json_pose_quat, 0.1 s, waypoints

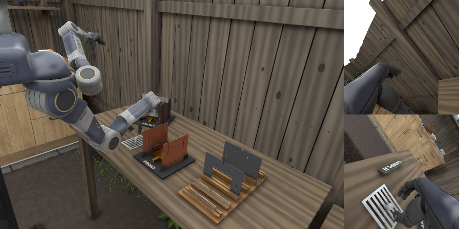R 537 37 80, 18 6 -98, -28 96 0, 35, tips 15 22 124, 24 71 125, 6 72 125, -10 40 66, -21 39 60. L 521 339 449, 47 27 -84, -73 -43 -54, 96, tips 15 12 123, 21 -106 124, 4 -106 125, -13 -107 122, -28 -104 102. Base. Camera -112 -864 695, 65 63 -42, 72 -69 6
{"right": {"position": [0.537, 0.037, 0.080], "rotation": [0.093, -0.142, 0.985, 0.016], "gripper": 0.035, "thumb": [0.015, 0.022, 0.124], "index": [0.024, 0.071, 0.125], "middle": [0.006, 0.072, 0.125], "ring": [-0.010, 0.040, 0.066], "little": [-0.021, 0.039, 0.060]}, "left": {"position": [0.521, 0.339, 0.449], "rotation": [0.242, -0.832, 0.478, -0.144], "gripper": 0.096, "thumb": [0.015, 0.012, 0.123], "index": [0.021, -0.106, 0.124], "middle": [0.004, -0.106, 0.125], "ring": [-0.013, -0.107, 0.122], "little": [-0.028, -0.104, 0.102]}, "base": [0.000, 0.000, 0.000]}

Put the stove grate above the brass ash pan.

{"right": {"position": [0.537, 0.038, 0.076], "rotation": [0.094, -0.143, 0.985, 0.015], "index": [0.024, 0.072, 0.125]}, "left": {"position": [0.520, 0.338, 0.449], "rotation": [0.247, -0.834, 0.472, -0.142]}}
